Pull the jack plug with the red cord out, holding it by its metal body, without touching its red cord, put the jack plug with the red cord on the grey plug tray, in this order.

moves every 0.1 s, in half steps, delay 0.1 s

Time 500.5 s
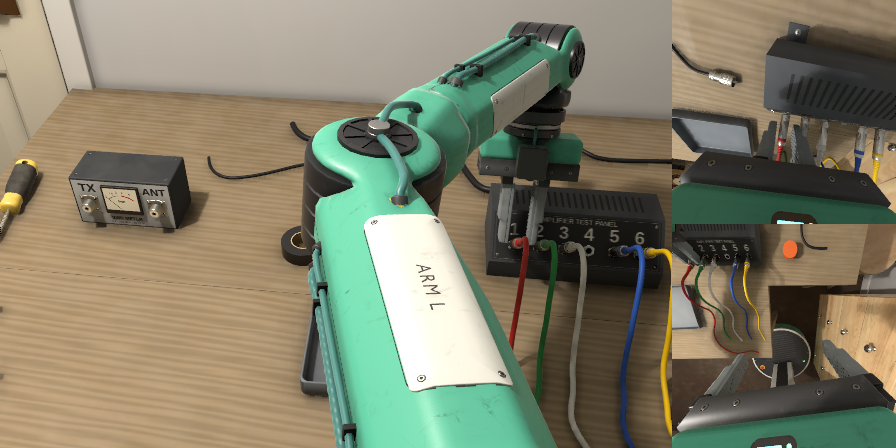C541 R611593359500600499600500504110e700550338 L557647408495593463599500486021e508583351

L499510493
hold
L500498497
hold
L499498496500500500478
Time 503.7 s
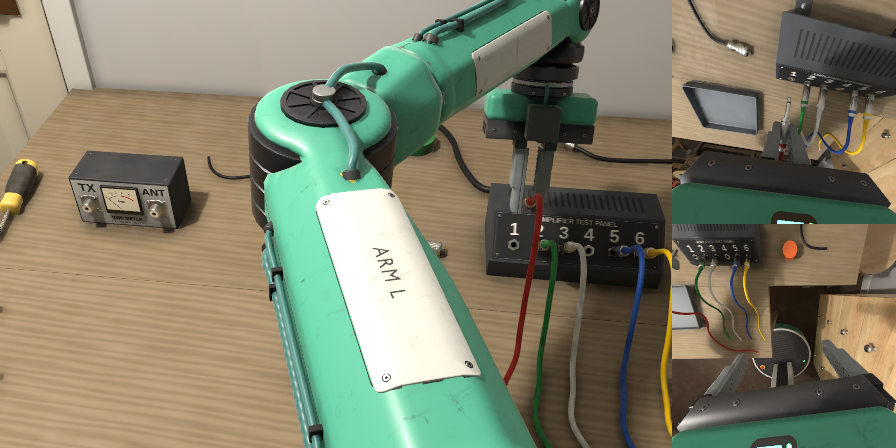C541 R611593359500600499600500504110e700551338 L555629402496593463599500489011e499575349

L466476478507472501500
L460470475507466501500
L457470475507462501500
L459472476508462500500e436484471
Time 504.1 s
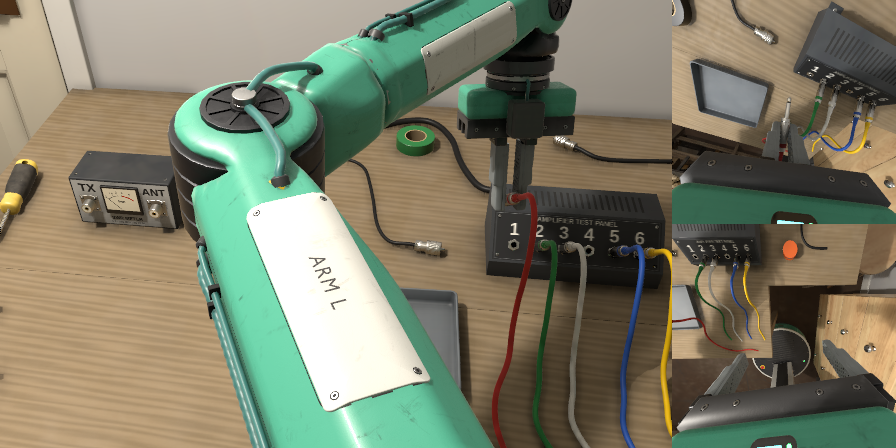C541 R611593359500600499600500504110e700551338 L548624398502595468599502510011e487573345

L459474476508464500500
L460476475507464501500
L462484476507462504500
L462488479509462506500
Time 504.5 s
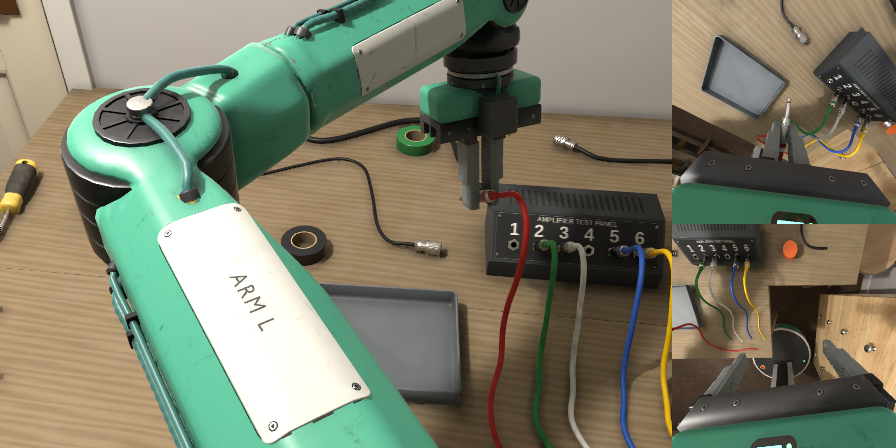C541 R610593359500600499600500504110e700551338 L539620394509597475593501537011e473570338

L462494479509464506500
L463498481509464506500
L463504481509464506500
L464510482507464507500e466498472
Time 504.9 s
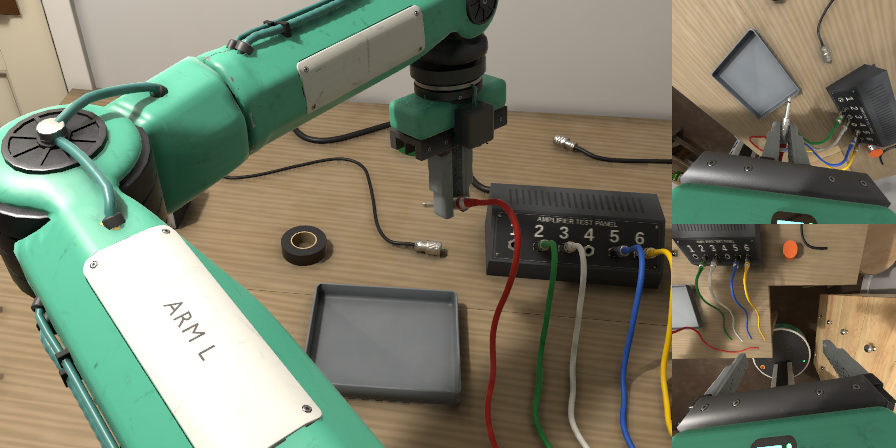C541 R610593359500600499600500504110e700551338 L531619390510598484579502561011e463569331

L464516482509464508500e469496472
L466520480510464510500
L464528482510464510500
L463540481509466511500
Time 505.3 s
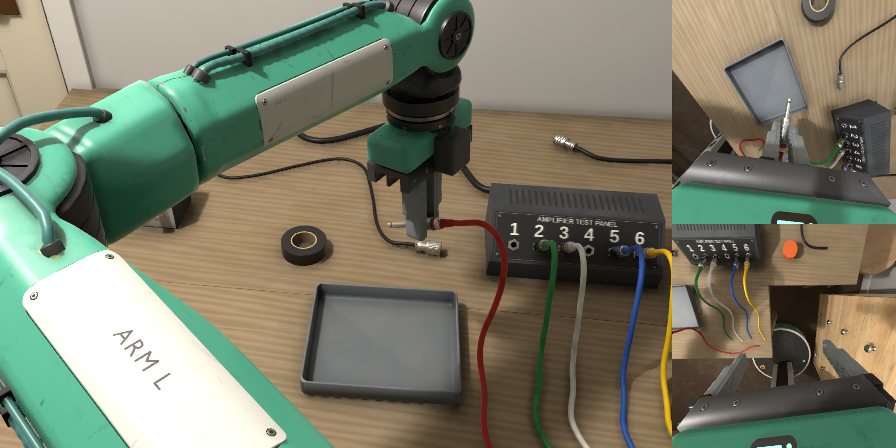C541 R610593359500600499600500504110e700551338 L524623387506600493561502580011e455568324

L460558478510468513500
L463576481510478513500
L467588485509488514500e490526490
Re497504503 L476590487507494513500e497526497
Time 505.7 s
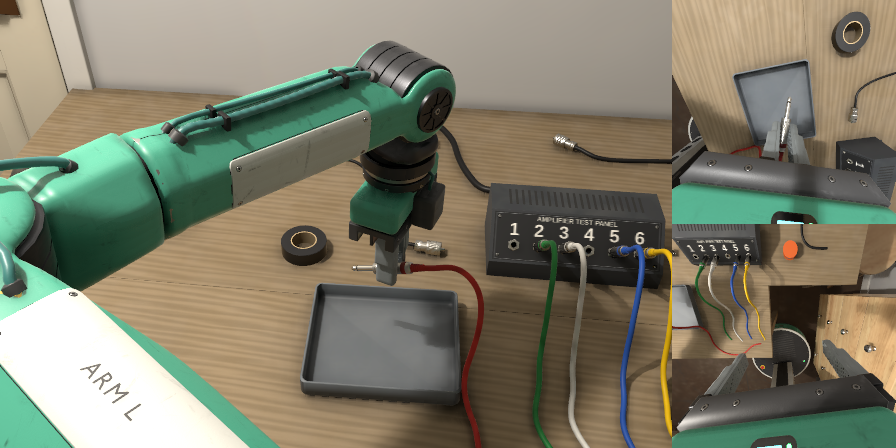C541 R610593359500600499600500504110e700551338 L515637383498600501544500590011e449572319

L483580489504498510500e499524501
L489562492503500506500e503524503
L496542496
L500530497
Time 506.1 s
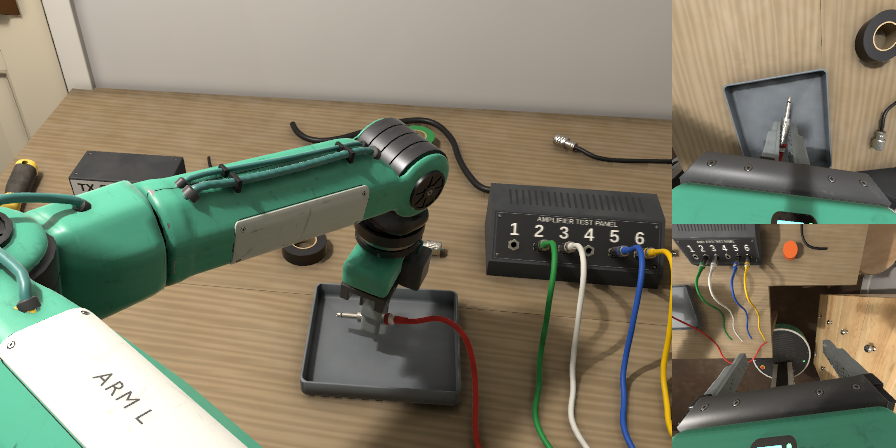C541 R610593359500600499600500504110e700551338 L512653382492600503542500591011e448577318

L501524499
L501514499
hold
hold
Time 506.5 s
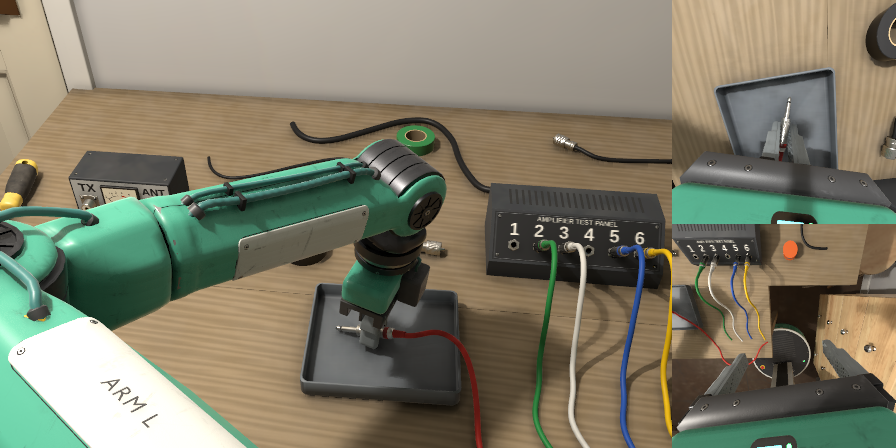C541 R610593359500600499600500504110e700551338 L512658382492600503542500591011e449580318

hold
hold
hold
L503498500
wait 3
L501496499501500501533
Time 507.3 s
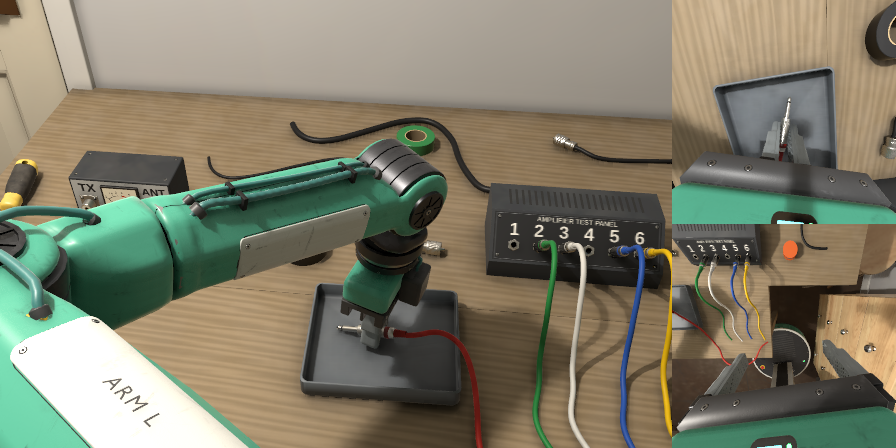C541 R610593359500600499600500504110e700551338 L512657382492600503542500591011e449580319

hold
hold
hold
hold
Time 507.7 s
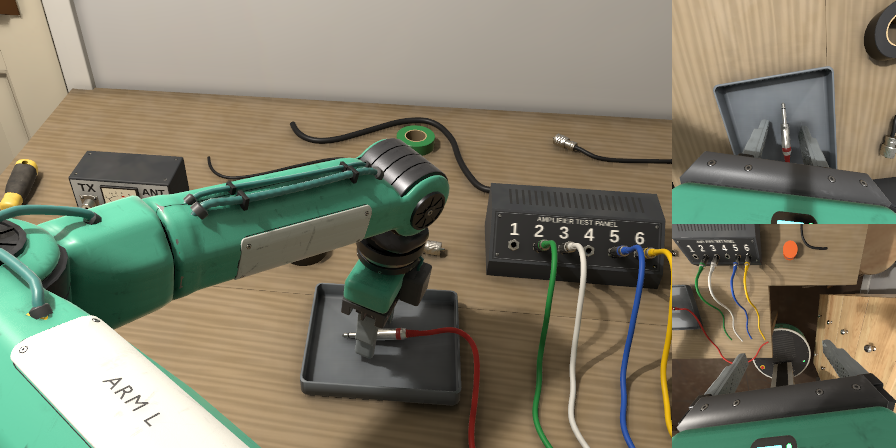C541 R610593359500600499600500504110e700551338 L512657382492600504542500591044e449580319

hold
hold
hold
hold
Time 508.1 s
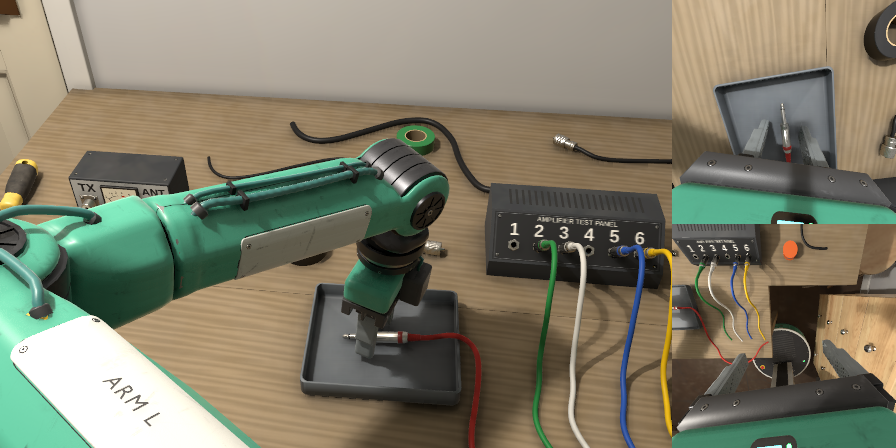C541 R610593359500600499600500504110e700551338 L512657382492600504542500591044e449580319

hold
L500490497
L500476497
L501452499
L501428499
Re499500501 L501412499e497462497
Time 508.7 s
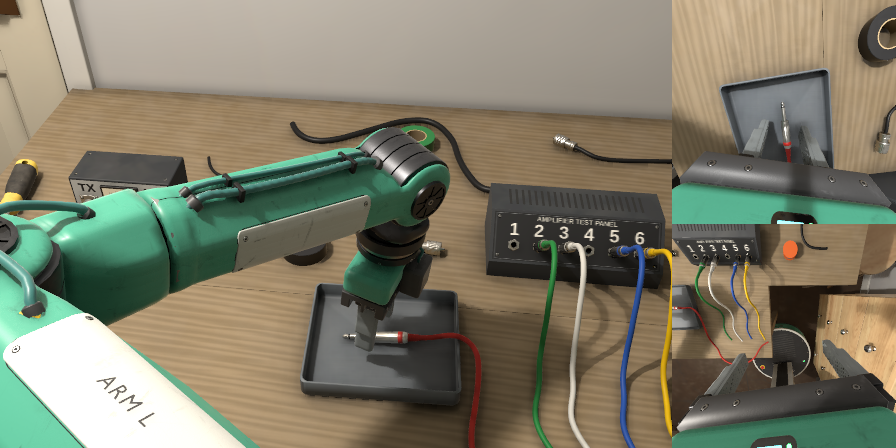C541 R610593359500600499600500504110e700551338 L512652382492600504542500591044e448578318

L501406499e500456497
L501416499
L501438499
L501462499
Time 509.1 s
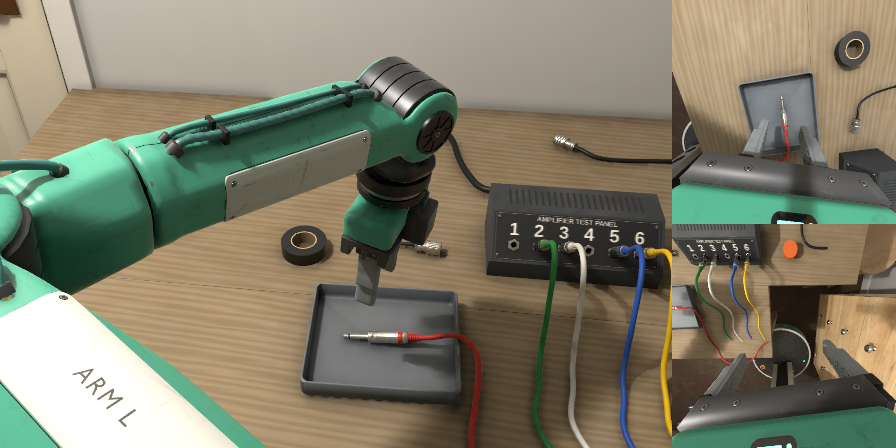C541 R610593359500600499600500504110e700552338 L512634382492600504542500591044e447570317

hold
hold
hold
hold
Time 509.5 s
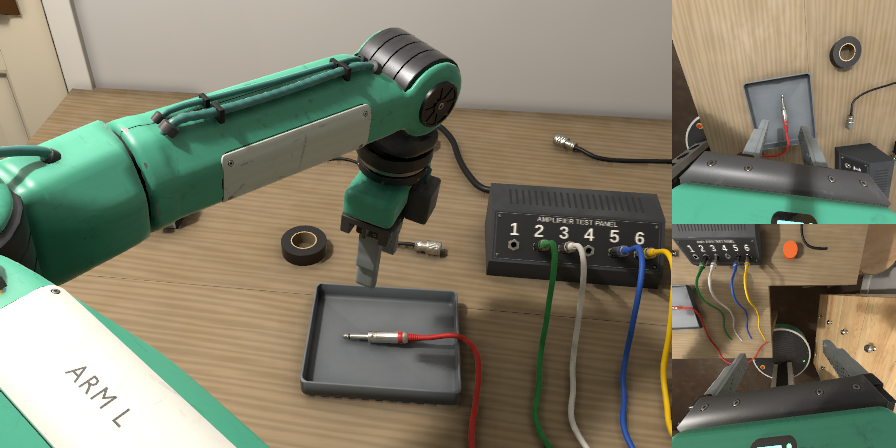C541 R610593359500600499600500504110e700552338 L512630382492600504542500591044e448569317

L500498497
hold
hold
hold
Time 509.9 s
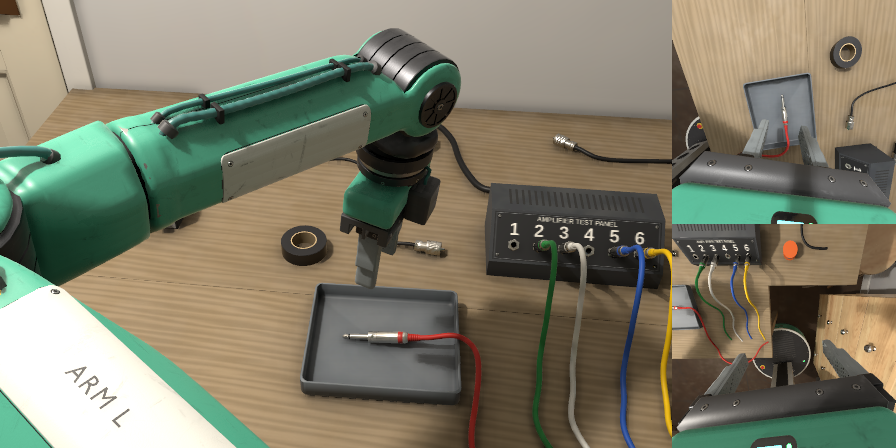C541 R610593359500600499600500504110e700552338 L512630382492600504542500591044e447569316

hold
hold
hold
hold
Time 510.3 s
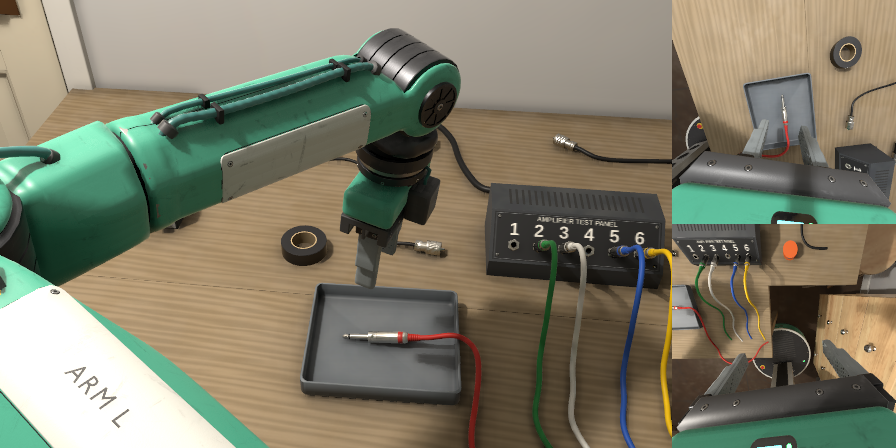C541 R610593359500600499600500504110e700552338 L512630382492600504542500591044e447569316

done
